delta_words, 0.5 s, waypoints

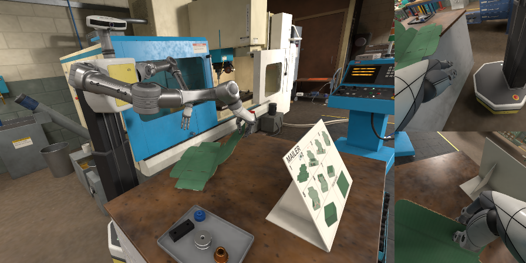R 193 353 844, -16 95 27, 91 24 -32, 0, tips 17 41 133, 26 55 135, 6 56 134, -11 56 131. L -159 491 1449, -30 95 10, -1 -10 99, 38, tips 30 -104 101, 28 -151 109, 5 -165 111, -19 -156 106. Base. Camera 1404, -3 36 93, 100 9 0

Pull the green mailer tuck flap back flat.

R left 1 near 2 cw 1t499508497i498496498m500498499r500498499 L right 0 open 1t500500500i500497496m500500500 B500500500
